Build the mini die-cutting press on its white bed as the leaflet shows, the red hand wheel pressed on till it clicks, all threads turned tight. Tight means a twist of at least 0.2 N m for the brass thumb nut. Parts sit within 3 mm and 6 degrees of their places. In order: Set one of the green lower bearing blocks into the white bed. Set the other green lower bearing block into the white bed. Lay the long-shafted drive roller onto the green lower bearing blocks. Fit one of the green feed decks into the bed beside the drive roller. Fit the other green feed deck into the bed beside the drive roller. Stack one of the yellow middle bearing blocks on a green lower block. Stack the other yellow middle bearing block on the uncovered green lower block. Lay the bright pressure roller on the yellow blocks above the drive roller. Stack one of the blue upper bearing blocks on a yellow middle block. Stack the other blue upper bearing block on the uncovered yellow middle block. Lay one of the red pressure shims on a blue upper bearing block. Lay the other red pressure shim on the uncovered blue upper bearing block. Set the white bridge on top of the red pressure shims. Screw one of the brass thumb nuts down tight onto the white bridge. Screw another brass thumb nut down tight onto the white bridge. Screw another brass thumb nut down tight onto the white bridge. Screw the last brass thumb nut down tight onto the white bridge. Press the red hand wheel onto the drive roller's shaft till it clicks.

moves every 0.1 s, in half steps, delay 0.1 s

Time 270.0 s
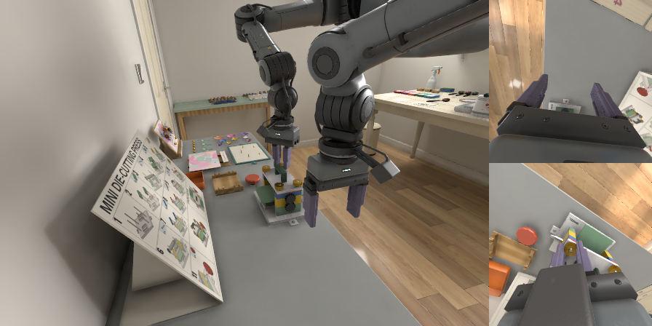C525 R527584420500600500578500437023e507476479 L543576344500600500403500474083e583475292

R504500501501598498500
R504500501498598499500
R504500501498600499500
R504500499499596498500e504518507
R504500499499578498500
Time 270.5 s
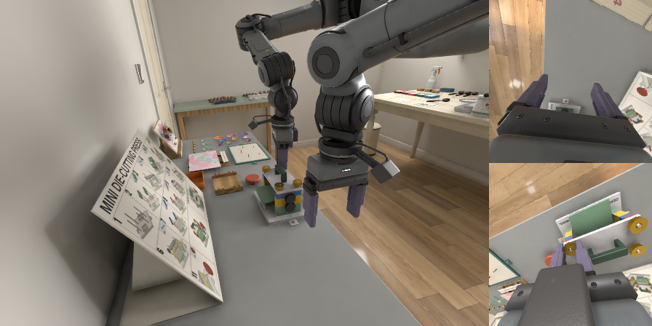C525 R527584420499600500494500400023e507484483 L543576344500600500403500474083e583475292

R502500499499558498500
R502500499500552500500e501508502
R502500499500550500500e498488493
R500500500500482500500e499500502
hold
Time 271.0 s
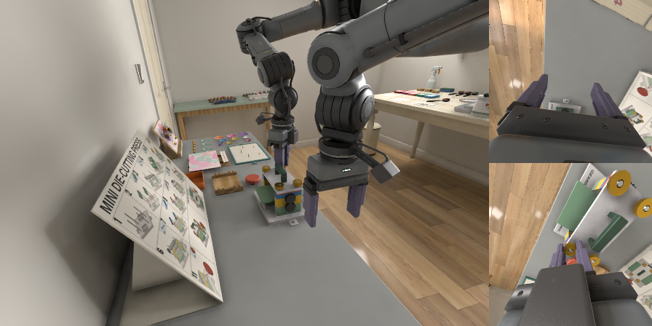C525 R527584420499600500442500419024e508485483 L543576344500600500403500474083e583475292

R500500500
R500500500500498500500
hold
R500500500500510500500
R500500500500532500500
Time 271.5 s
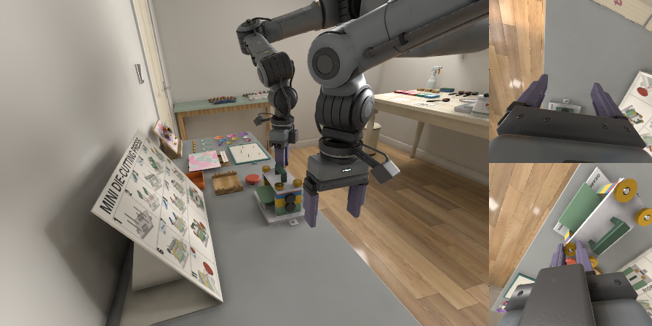C525 R527584420500600500454500411023e508486484 L543576344500600500403500474083e583475292

R500500500500554500500e498492499
R500500500498562499500e497484495
R500500500500550500500
R500500500500526500500
hold
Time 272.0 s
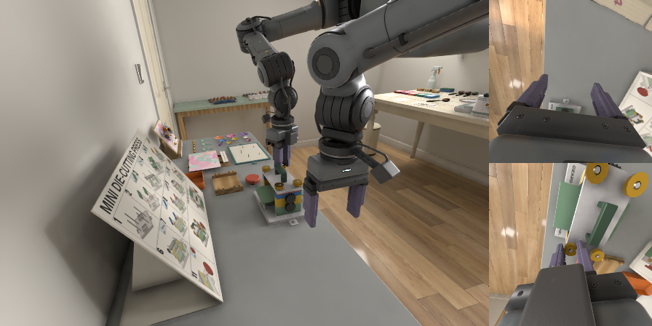C525 R527584420499600500423500436025e507485484 L543576344500600500403500474083e583475292

hold
R500500500500504500510
R500500500500502500508
hold
hold
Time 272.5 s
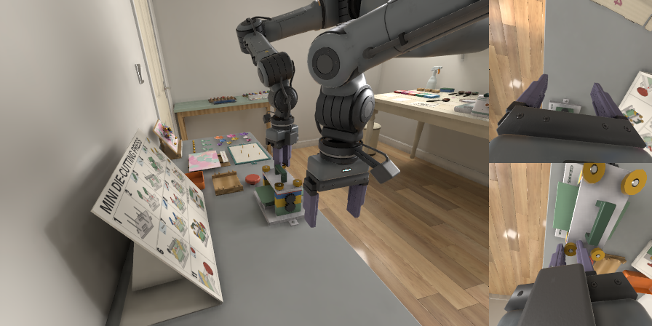C525 R527584420500600500422500438031e508485484 L543576344500600500403500474083e583475292

hold
hold
R499490502501498498500
R498472501501492496500
R481462509501476490500e492446506
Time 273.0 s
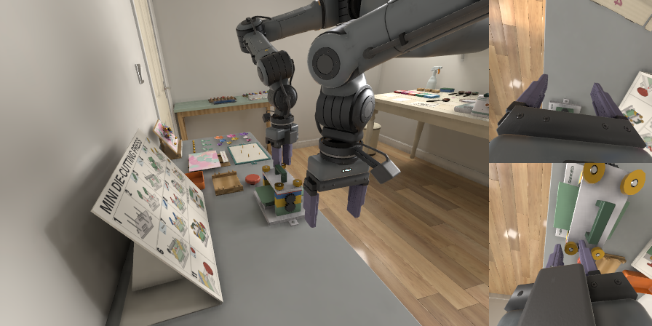C525 R527582420501600500423500437033e507485484 L543576344500600500403500474083e583475292

R454464523501454480500e492436521
R428478534502438471500e496458522
R421508539499432466500e498486501
R422532537494428463500e501500475
R425548538488428461500e502514449
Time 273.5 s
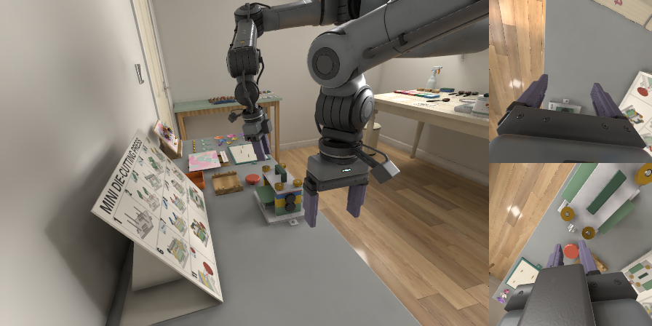C525 R511578428523597506465514407033e506474487 L543576344500600500403500474083e583475292

R434558538485430463500e509534428
R453568537482438466500e516556417
R473572532483450471500e527566416
R492562523488470484500
R506544510495488495500
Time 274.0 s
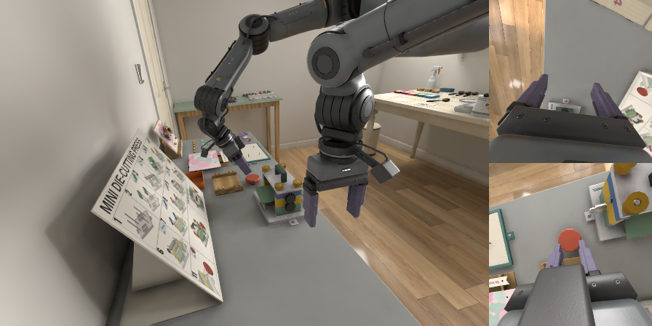C525 R498596437548587513524502403033e510485467 L543576344500600500403500474083e583475292

R507524506
hold
R500500500
hold
hold
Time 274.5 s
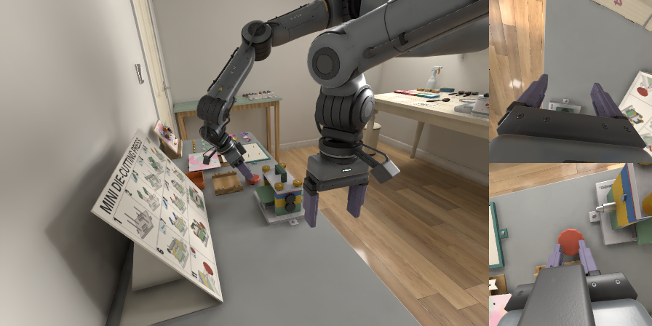C525 R499600438549586514526500404033e512490465 L543576344500600500403500474083e583475292

hold
hold
R500500500498500499539
hold
hold
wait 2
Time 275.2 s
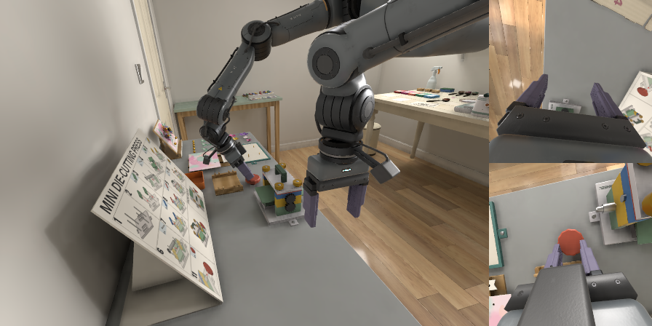C525 R499600438549586513526499404044e511490465 L543576344500600500403500474083e583475292

hold
hold
hold
R502502501
R508516502
R515528504
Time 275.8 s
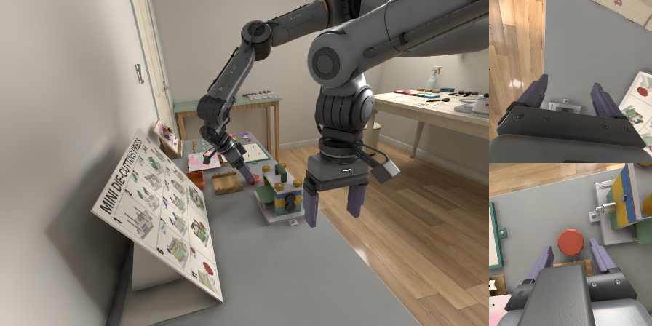C525 R499601438549586513526499404072e511490465 L543576344500600500403500474083e583475292

R517530505e508526508
R514522504499500502500e503524511
R506512502e502510507
hold
hold
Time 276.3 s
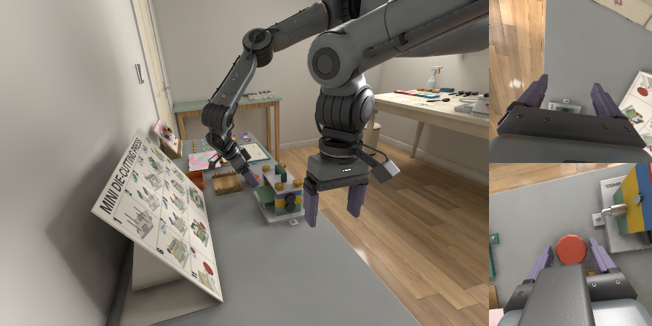C525 R503607439548587513526500403072e512495467 L543576344500600500403500474083e583475292

R500500500
R500500500500500500472
hold
hold
hold
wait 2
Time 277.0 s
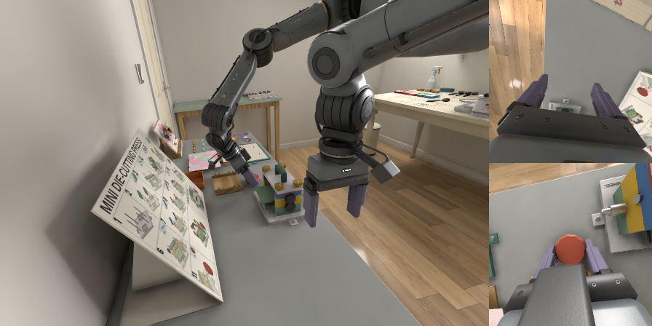C525 R503607439548587513526500403055e513495467 L543576344500600500403500474083e583475292

R500496500498500499500
R500488500488494499500
R501478498473484499500
R503472497450470501500
R506470493431460504500
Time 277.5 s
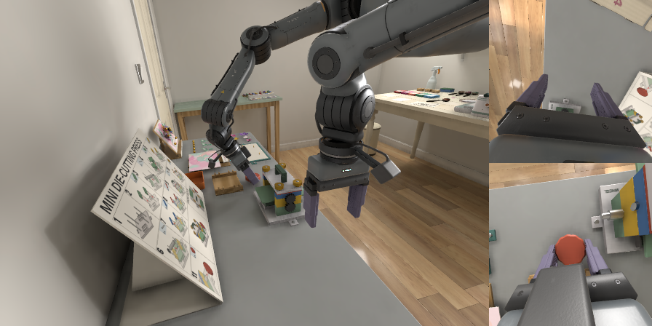C525 R503604439548587507532490406054e510492473 L543576344500600500403500474083e583475292

R512476493423456510500
R518482495423454516500
R522490496423454525500
R521498498423456531500
R523504498424460537500
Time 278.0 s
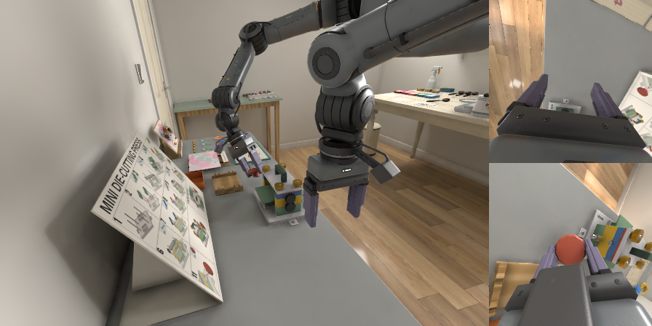C525 R506598437543584465569445453054e510486506 L543576344500600500403500474083e583475292

R523504498426462544500
R521506499428466551500e549540578
R520506501433470554500e547544563
R522506502444478553500e540536544
R519504499454484546500
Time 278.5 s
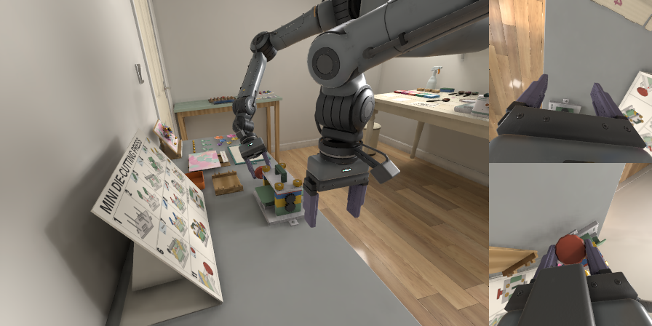C525 R512599437529562427595473515054e521495527 L543576344500600500403500474083e583475292

R514504494474492528500
R511504491489498511500
hold
hold
hold
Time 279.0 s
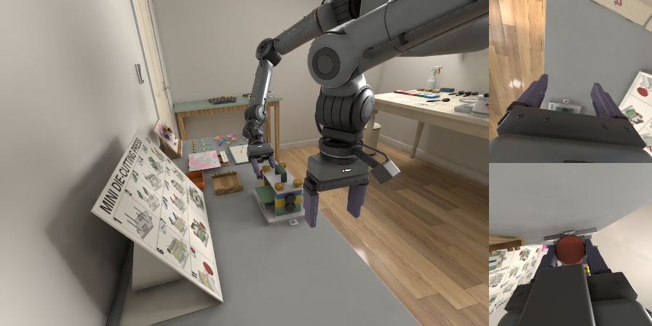C525 R516600435522550416597500526054e526500531 L543576344500600500403500474083e583475292

hold
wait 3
R501500498
R502500494500498500500
R502500492
R503498490
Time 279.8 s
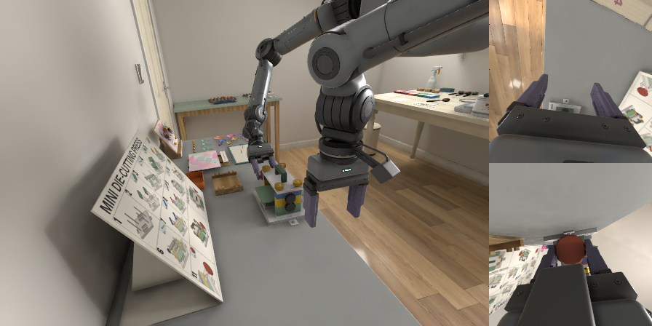C525 R516600434523550416596500526054e526500530 L543576344500600500403500474083e583475292

R503498490
R503500490
R503500490
R503498490
R503498490
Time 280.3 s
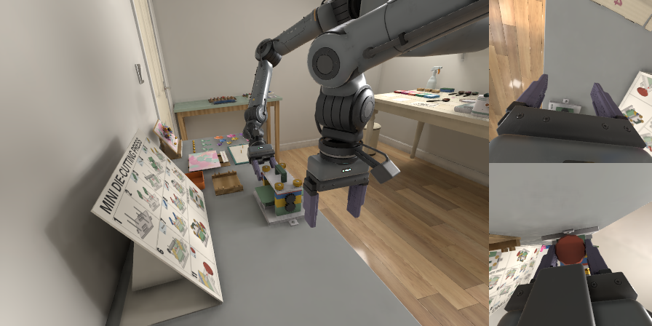C525 R517600432523550416596500526054e525500529 L543576344500600500403500474083e583475292

R501500490
R503500490
R503500490
R503500490
R503500490
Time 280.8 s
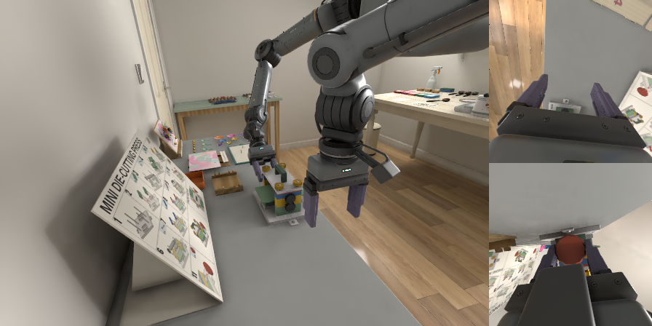C525 R517600429523550416596500526054e524501528 L543576344500600500403500474083e583475292

R502500492
R502500494
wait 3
R503500490
R504500486
R505500483
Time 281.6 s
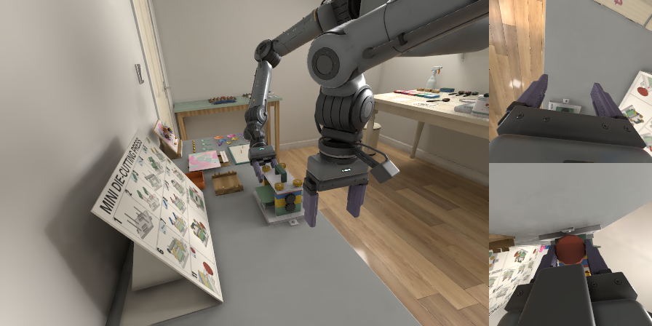C525 R518600428523550417597500526054e524501527 L543576345500600500403500474083e583475292

R506500479
R507498475
R508498471
R509498467
R510500463
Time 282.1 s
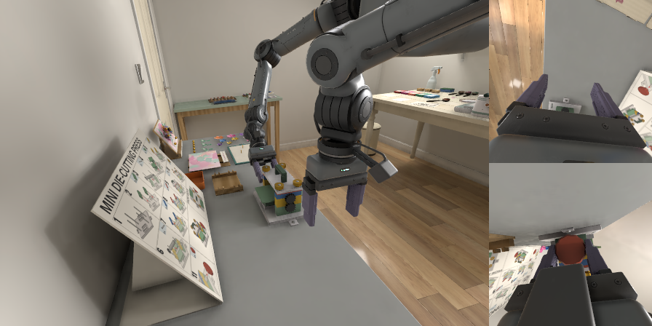C525 R518600428523551417597500526054e524501527 L542576345500600500403500474083e583475292

R511500459
R512500456
R513500452
R503500488498500499500
hold
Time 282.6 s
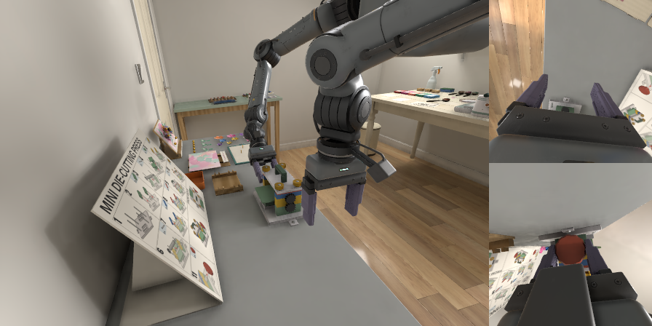C525 R518600428523552417596500526054e524502526 L542576346500600500403500474083e583475292

hold
hold
hold
hold
R502500492496500501500
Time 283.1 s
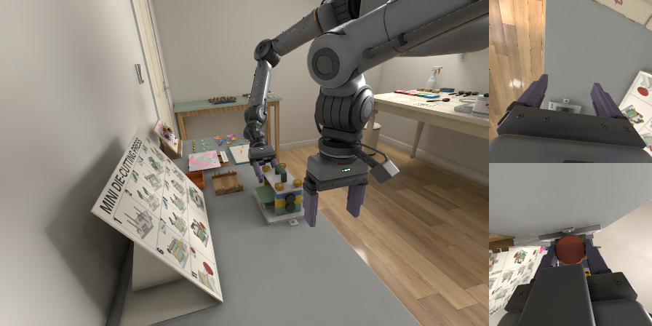C525 R518600428523552418596500526054e524501527 L543576345500600500403500474083e583475292

R500500500
R499500504
R497500510
R497498512
R497500510
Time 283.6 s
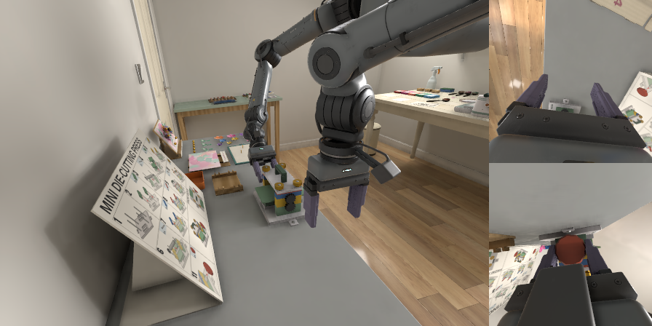C525 R518600428523550417596500527054e524501527 L543576344500600500403500474083e583475292

R497500512
hold
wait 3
R499500504
hold
hold
